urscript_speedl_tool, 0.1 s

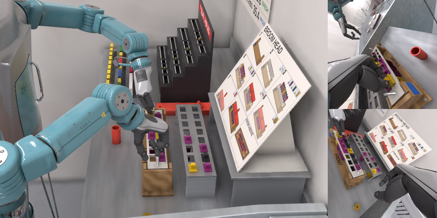R -20 696 922, 0 100 0, 88 0 48, 9, tips 15 30 124, 16 64 125, 6 44 74. L -33 786 1280, 30 95 2, -7 0 100, 2, tips 15 -34 124, 16 -57 126, 6 -45 63. Base. Camera 899, 1 52 85, 100 -2 0

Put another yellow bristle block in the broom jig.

speedl(in_tool([0.022, 0.028, 0.010, -0.02, -0.04, -0.17]), a=5) # right
rq_move(231) # right
set_thumb([0.000, 0.000, 0.000]) # right
set_index([0.000, 0.000, 0.000]) # right
set_middle([0.000, 0.000, 0.000]) # right
speedl(in_tool([0.006, -0.001, 0.020, 0.00, 0.00, 0.00]), a=5) # left
rq_move(255) # left
set_thumb([0.000, 0.000, 0.000]) # left
set_index([0.000, 0.000, 0.000]) # left
set_middle([0.000, 0.000, 0.000]) # left
set_base([0.000, 0.000, 0.00])
